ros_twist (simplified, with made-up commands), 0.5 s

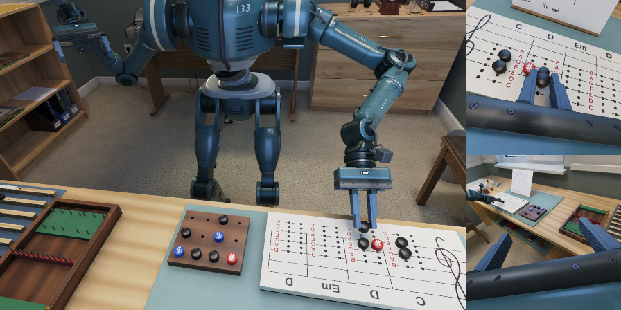R 294 -360 1099, 75 59 -31, 64 -76 10, 110. L 585 377 831, 81 5 -59, 6 -100 0, 21. Base. Camera 1001 184 1349, -76 -16 -63, -16 99 -6

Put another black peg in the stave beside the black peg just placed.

right_twist: {linear: {x: 0.000, y: 0.000, z: 0.000}, angular: {x: 0.00, y: 0.00, z: 0.00}}
right_gripper: {position: 0.110}
left_twist: {linear: {x: 0.000, y: 0.001, z: -0.053}, angular: {x: 0.00, y: 0.00, z: 0.00}}
left_gripper: {position: 0.000}
cmd_vel: {linear: {x: 0.000, y: 0.000}, angular: {z: 0.000}}
